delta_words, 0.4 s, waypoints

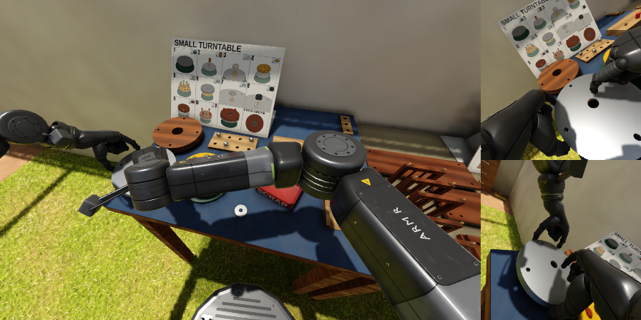R -247 401 293, -16 95 28, -50 -32 81, 51, tips 7 0 123, 15 89 124, 6 44 74, -10 40 66, -21 39 60. L -358 412 354, 19 98 -10, -43 0 -90, 49, tips 5 -8 124, 11 -99 124, 7 -44 65, -10 -42 58, -22 -41 52. Base. Head 6 40. Camera 463, -1 76 65, 100 1 0

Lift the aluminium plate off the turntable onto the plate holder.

R left 4 down 9 away 5 tipaway 1 tipleft 1 close 16t508524498m500500500r500500500l500500500 L right 8 down 12 near 5 cw 1 tipright 1 close 15t510496501i504515502m500500500r500500500l501501501 B500500500
